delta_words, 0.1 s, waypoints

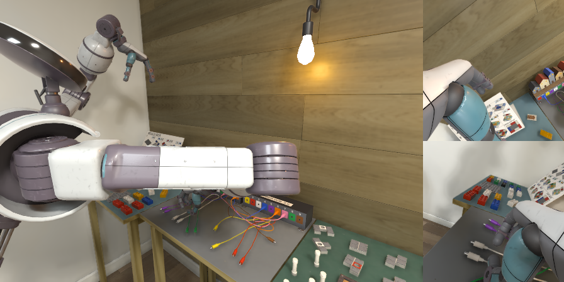R -129 532 892, -33 94 -7, -71 -20 68, 8, tips 24 38 133, 26 79 135, 8 55 93. L -358 -77 1109, 0 100 0, -69 0 -73, 119, tips 21 14 152, 30 -130 154, 6 -130 154. Base. Camera 570, 0 22 98, 100 2 0

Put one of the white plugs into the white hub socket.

R left 9 down 9 near 8 ccw 1t500500500m500499499 L right 0 tipaway 0 B500500500
